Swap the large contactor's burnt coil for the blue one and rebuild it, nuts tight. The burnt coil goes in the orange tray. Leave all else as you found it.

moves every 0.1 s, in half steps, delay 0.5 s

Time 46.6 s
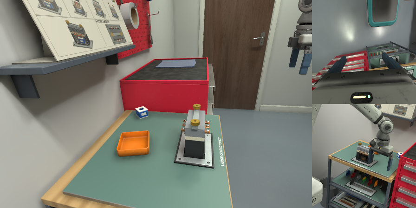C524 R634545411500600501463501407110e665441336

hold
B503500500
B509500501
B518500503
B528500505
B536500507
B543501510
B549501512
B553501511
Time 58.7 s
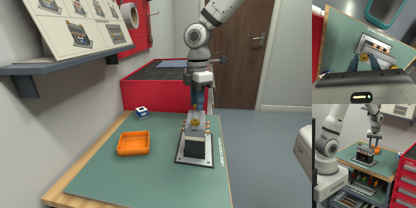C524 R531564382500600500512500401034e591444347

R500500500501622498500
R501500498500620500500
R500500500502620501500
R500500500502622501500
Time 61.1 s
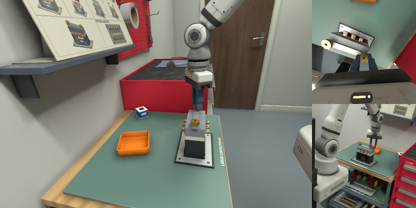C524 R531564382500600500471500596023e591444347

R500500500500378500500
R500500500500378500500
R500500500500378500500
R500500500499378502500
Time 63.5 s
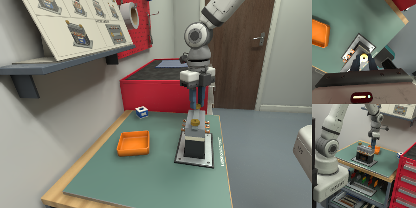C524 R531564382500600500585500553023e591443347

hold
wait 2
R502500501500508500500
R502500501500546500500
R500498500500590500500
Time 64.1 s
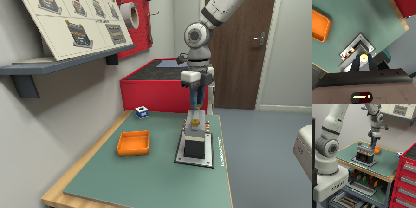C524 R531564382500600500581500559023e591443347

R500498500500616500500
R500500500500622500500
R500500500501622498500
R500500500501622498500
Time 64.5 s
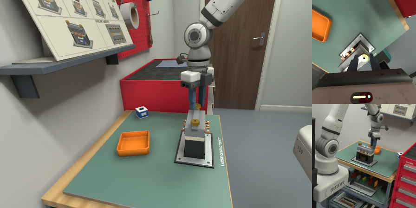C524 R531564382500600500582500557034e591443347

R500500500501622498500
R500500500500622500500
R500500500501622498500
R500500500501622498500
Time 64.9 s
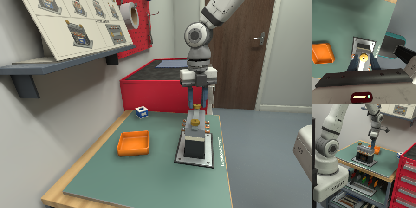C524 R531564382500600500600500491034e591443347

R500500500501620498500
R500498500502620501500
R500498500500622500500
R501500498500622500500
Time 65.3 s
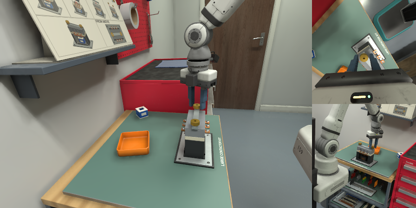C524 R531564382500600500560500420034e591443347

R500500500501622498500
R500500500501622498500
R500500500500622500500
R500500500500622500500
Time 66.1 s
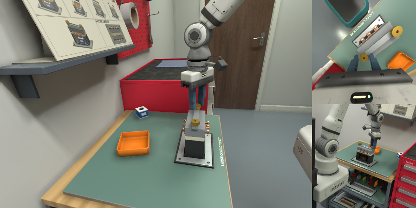C524 R531564382500600500415500448034e591443347

R500500500502622501500
R500500500502622501500
R501500498500622500500
R500500500500614500479
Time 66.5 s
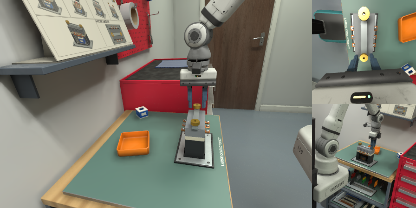C524 R531564382500600500404500529034e591443347

R500498500501576498500
hold
hold
R500498500500492500500
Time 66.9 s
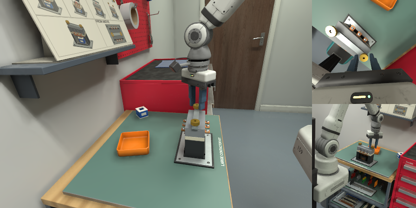C524 R531564382500600500457500590034e591443347

R500498500499454502500
R500498500499410502500
R500498500499384502500
R500498500500378500500
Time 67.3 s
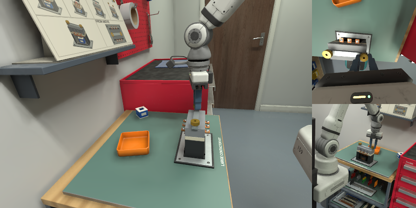C524 R531564382500600500510500599023e591443347

R500498500500378500500
R500498500497378501500
R500498500497378501500
R500498500497378501500
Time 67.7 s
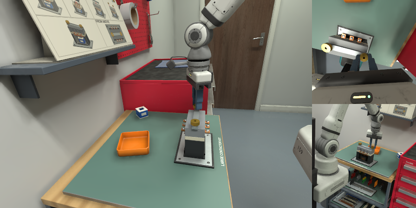C524 R531564382500600500481500598023e591443347

R500498500500378500500
R500498500500378500500
R501498498500378500500
R501498498499378502500
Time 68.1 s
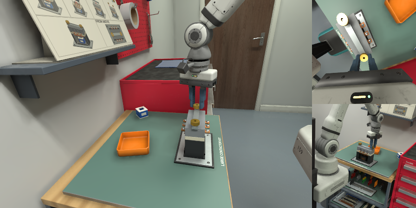C524 R531564382500600500414500552023e591443347

R501498498499378502500
R503498499497378501500
R503498499498378499500
R502498501500378500500
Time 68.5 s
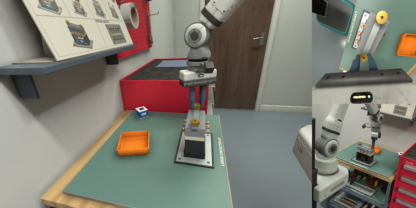C524 R531564382500600500404500471023e591443347

R502498501499378502500
R502498501499378502500
R502498501500378500500
R502498501500378500500
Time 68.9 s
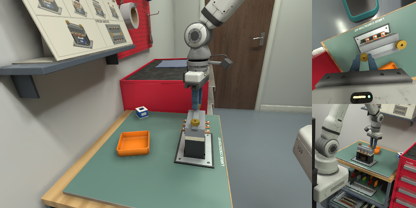C524 R531564382500600500457500410023e591443347

R502498501500378500500
R502500501500378500500
R502500501498378499500
R502498501498378499500
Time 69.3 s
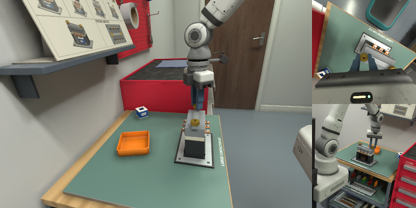C524 R531564382500600500538500408023e591443347

R502498501500378500500
R502498501500386500500
R502498501500424500500
hold
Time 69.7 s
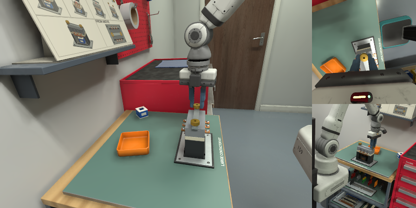C524 R531564382500600500594500467023e591443347

R500500500500494500500
hold
hold
R500500500500500500511
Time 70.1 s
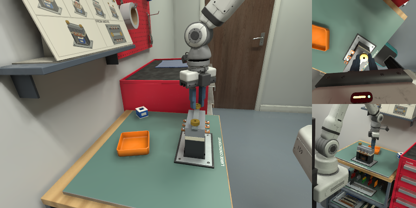C524 R531563382500600500589500546023e591443347

hold
hold
hold
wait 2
R500498500500524500500
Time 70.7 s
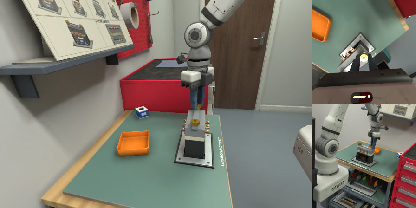C524 R531563382500600500581500558023e591443347

R500498500500570500500
R500498500500606500500
R502500501500620500500
R500500500500622500500
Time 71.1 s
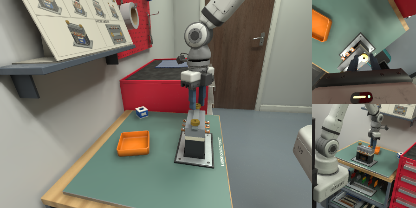C524 R531564382500600500581500559034e591443347

R500500500500622500500
R500500500501622498500
R500500500501622498500
R500500500501622498500
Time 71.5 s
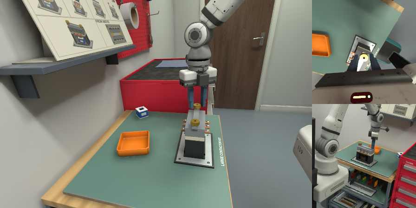C524 R531563382500600500599500512034e591443347

R500500500500622500500
R500500500500622500500
R500500500500622500500
R500498500501622498500
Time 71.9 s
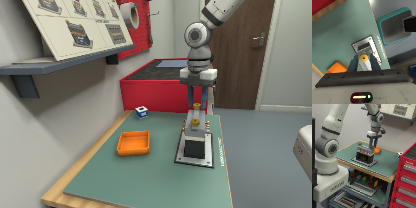C524 R531563382500600500576500435034e591443347

R500498500501622498500
R500500500500620500500
R500500500500620500500
R502500501500622500500
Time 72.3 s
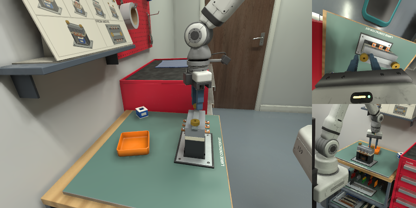C524 R531564382500600500502500400034e591443347

R500500500501622498500
R500500500501622498500
R500500500501622498500
R500500500500622500500
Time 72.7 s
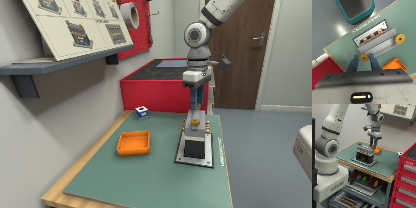C524 R531563382500600500428500431034e591443347

R501500498502622501500
R500500500502622501500
R500498500501622498500
R500498500500622500500
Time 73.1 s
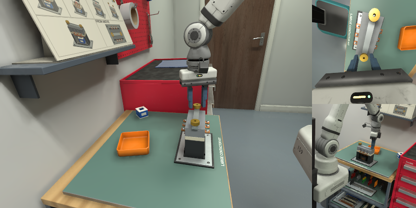C524 R531563382500600500400500508034e591443347

R500500500500622500500
R503500499500596500479
R502500501501552498500
hold
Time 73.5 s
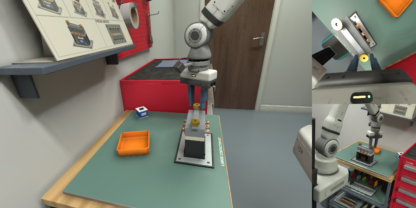C524 R531564382500600500439500579034e591443347

R498500499500502500500
hold
hold
R499500502500474500500
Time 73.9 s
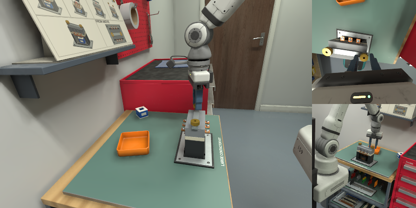C524 R531563382500600500507500600030e591443347

R499500502499430502500
R500500500499394502500
R500500500499380502500
R498500499499378502500
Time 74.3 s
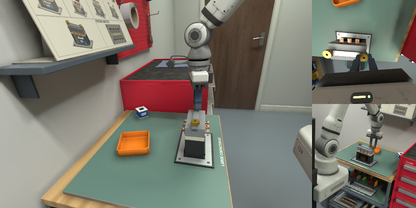C524 R531563382500600500510500599023e591443347

R498500499499378502500
R498500499497378501500
R498500499497378501500
R501500498497378501500
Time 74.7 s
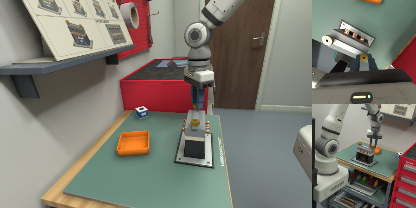C524 R531563382500600500461500592023e591443347

R501500498500378500500
R501500498500378500500
R501500498498378499500
R501500498498378499500
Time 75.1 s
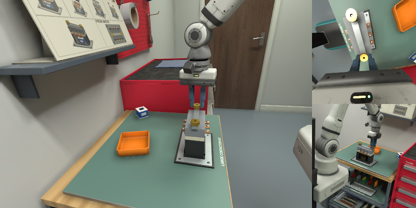C524 R531563382500600500406500533023e591443347

R501500498497378501500
R503500499497378501500
R503500499498378499500
R503500499498378499500
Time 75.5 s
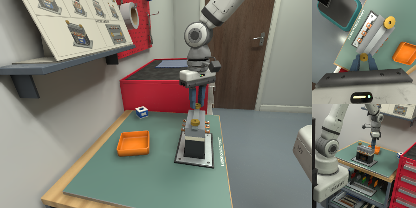C524 R531563382500600501412500452023e591443347

R503500499498378499500
R502500501498378499500
R502500501497378501500
R502500501497378501500
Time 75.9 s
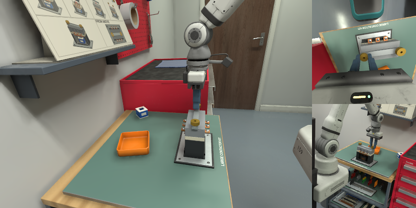C524 R531563382500600500477500403023e591443347

R502500501498378499500
R502500501500378500500
R502500501500378500500
R501500503500378500500
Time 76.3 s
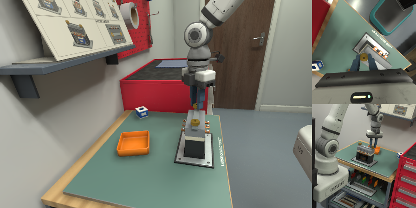C524 R531563382500600500557500418023e591443347

R501500503500378500500
R501500503500402500500
R501500503500446500500
hold
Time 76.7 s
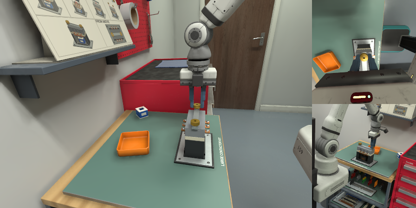C524 R531563382500600500599500487023e591443347

hold
hold
hold
R499500502500502500511
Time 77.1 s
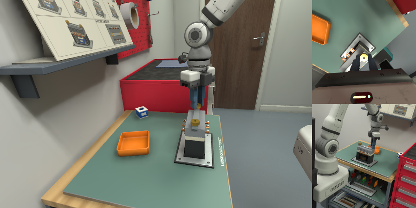C524 R531563382500600500582500557023e591443347

hold
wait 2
R500498500500524500500
R500498500500568500500
R500500500500606500500
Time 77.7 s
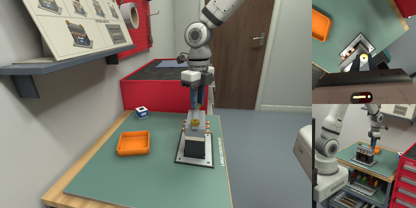C524 R531563382500600500581500559023e591443347

R500500500500620500500
R500500500500622500500
R500498500501622498500
R502500501501622498500
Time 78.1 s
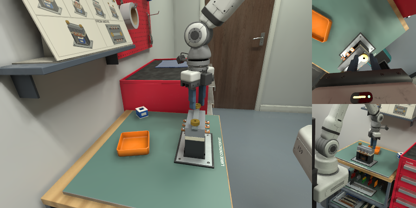C524 R531563382500600500584500555034e591443347

R500500500501622498500
R500500500500622500500
R501500498500622500500
R501500498500622500500
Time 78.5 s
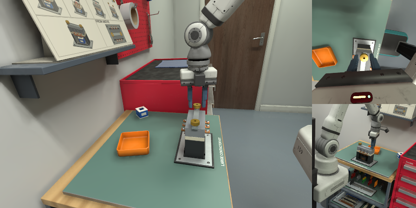C524 R531563382500600500598500482034e591443347

R500500500501622498500
R500498500501622498500
R500500500501622498500
R500500500500622500500
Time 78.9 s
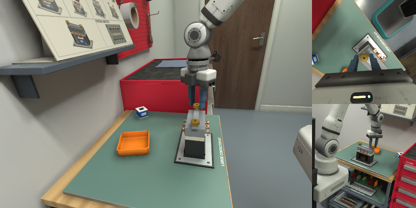C524 R531563382500600500552500415034e591443347

R500500500500622500500
R500500500500622500500
R502500501501622498500
R500500500501622498500
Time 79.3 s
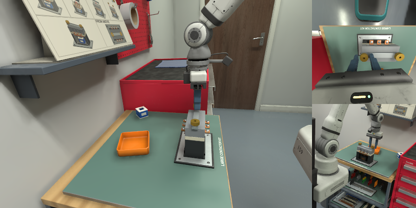C524 R531563382500600500471500404034e591443347

R500500500503622499500
R500498500502622501500
R500498500500622500500
R500500500500622500500
